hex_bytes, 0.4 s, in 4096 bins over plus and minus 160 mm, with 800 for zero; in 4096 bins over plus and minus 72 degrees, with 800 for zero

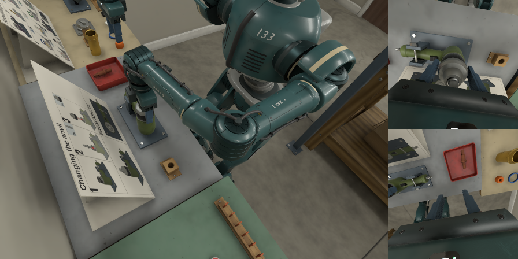R -209 515 701, -1 100 0, -55 0 84, 45. L -91 619 462, 1 100 0, 46 0 -89, 66. Base. Camera 737, 9 83 54, 99 -11 0

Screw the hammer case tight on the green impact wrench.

8008008008008008009758058017FE7FE8022A6673800800800
